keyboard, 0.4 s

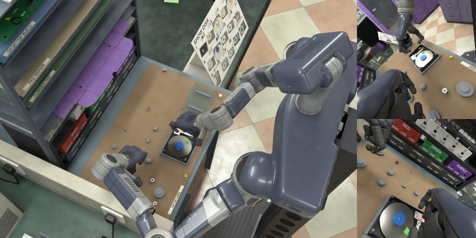R 57 1397 696, -5 100 -5, -87 -2 50, 25, tips 16 20 107, 16 76 108, 7 43 75, -10 41 67, -22 39 60. L -113 1376 556, 0 100 0, -58 0 -82, 10, tips 17 -29 106, 18 -65 107, 6 -43 74, -10 -40 66, -21 -39 60. Base. Camera 2359, 2 88 48, 100 -3 0

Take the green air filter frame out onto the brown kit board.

R> d4 f5 w1 e3 l2 x10 thumb 0 2 -1 index 2 -7 -2 middle 0 0 -3 ring 0 0 -3 little 1 0 -2
